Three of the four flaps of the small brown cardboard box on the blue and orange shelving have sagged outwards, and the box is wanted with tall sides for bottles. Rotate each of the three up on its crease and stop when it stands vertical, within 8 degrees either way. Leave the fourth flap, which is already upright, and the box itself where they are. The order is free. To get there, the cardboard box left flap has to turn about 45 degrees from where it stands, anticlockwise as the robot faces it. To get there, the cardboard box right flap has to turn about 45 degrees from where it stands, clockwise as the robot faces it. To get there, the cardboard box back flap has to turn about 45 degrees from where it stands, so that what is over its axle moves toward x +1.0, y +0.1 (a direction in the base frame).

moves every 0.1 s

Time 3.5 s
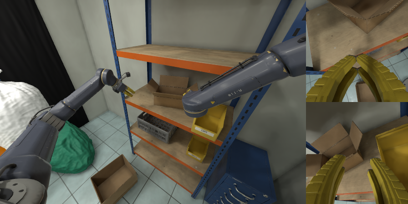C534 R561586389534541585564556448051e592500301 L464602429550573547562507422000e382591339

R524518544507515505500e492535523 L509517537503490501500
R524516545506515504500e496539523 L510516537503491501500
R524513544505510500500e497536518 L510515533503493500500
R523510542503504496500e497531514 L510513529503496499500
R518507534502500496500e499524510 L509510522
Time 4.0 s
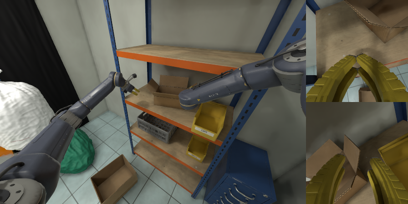C534 R574593412549534581553562442051e588518312 L470610447544571555571510430000e396595347

R513506525501499497500 L509507515502499499500
R507504513 L505503508
hold
hold
hold
hold
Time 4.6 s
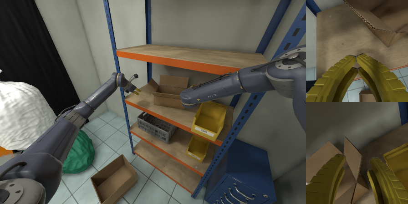C534 R576594417548532581555561443051e589523314 L471611450544570556571511431000e400597348

hold
R503502507 L506502505
R507505514 L513503510
R510508519 L519504515
R510506521 L522502516
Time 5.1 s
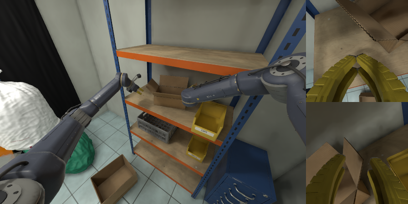C534 R580597424549532581555561443051e590528315 L478612455545570556571511430000e406596351

R506503522 L524499510
R500498521e492510505 L524493503
R491490514e488501504 L521488498
R485486508e487495502 L519486497
R481486506e486494502 L520487495
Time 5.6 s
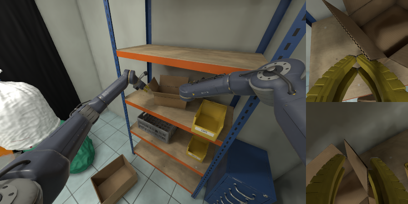C534 R577593432548532581555561443051e585532318 L490607456544570556571511431000e415594355

R479488505e485496503 L520490494500500501500
R480491505e485498503 L518493495
R484494505e487500503 L516495496
R490498503 L509499497
L503500499
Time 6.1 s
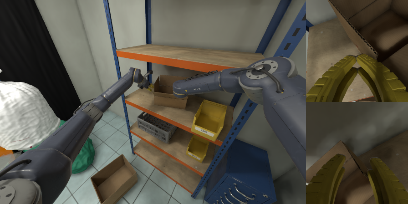C534 R568590434548532581555561443051e578531319 L497605453544570556571512431000e420592357

hold
hold
R502500491 L493501495
R503499480 L485504487499500499500
R504498471 L480509475498499497500
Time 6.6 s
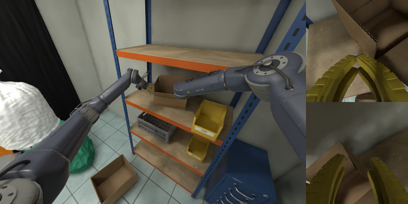C534 R569589428548532582555561443051e580528318 L493606449544570556571510431000e416593356

R505500465 L481515465497499496500
R504500457e513472487 L492517458497499496500
R503499450e510469485 L505515455497498495500e481523482
R499497448e505468485 L522509458497497494500
R495494449e496466485 L535502464497496494500
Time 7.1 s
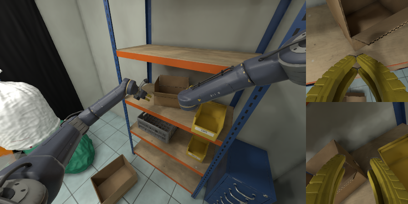C534 R570588403548532582555562444051e587513310 L495613427548568555575500434000e403604346

R490490450e489465485 L543496469498494493500
R487487451500501500540e488467485 L545493472498493492500e520504507
R485484455499501500540e487470485 L545492476498493492500e519494511
R484482460499500500540e487472485 L542490480499493493500e518486514
R486484469500501500540 L533492485500495496500e512480514
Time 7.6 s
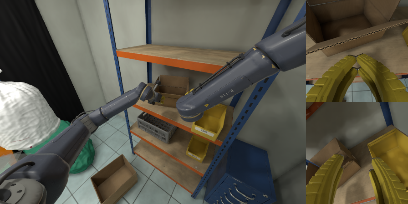C534 R562580378547532582555562444064e581495302 L519608413549563560582488445000e413604350

R490489479500501500540 L522494490e507479512
R494494490499500500540 L511497495500500499500e502487506
hold
hold
hold
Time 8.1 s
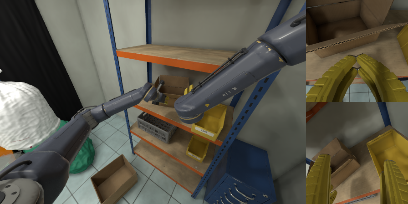C534 R560578374548533582555561443107e579491299 L523607411550563560583487445000e415599353

hold
hold
L505501507
L510502513
L512498519500500501500
